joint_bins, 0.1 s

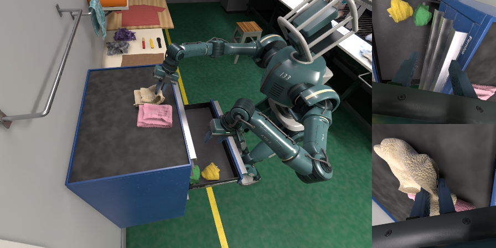R joints 93 5 -67 44 67 -82 -53, 688 -44 1009, 43 16 -89, -90 5 -43, 13. L joints 91 56 -66 98 91 -98 -49, 501 271 1017, 25 -15 -96, 97 0 25, 52. Torso joints 304. Base. Camera 712 651 1639, -15 -60 -79, -98 19 4

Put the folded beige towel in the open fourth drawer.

131 127 129 125 129 126 126 18 128 128 128 128 128 128 128 120 128 128 128 128
